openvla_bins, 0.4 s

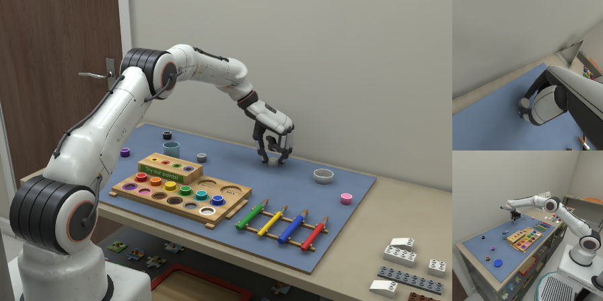R 144 22 1537, -1 92 40, 99 7 -13, 13, tips 22 42 177, 22 92 178, 9 62 105, -14 57 94, -30 55 85. Base. Camera 677, 1 -91 -41

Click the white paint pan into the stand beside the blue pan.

128 126 126 128 128 128 0 129 138 125 130 118 125 128 127 124 128 128 125 129 128 125 128 128 128
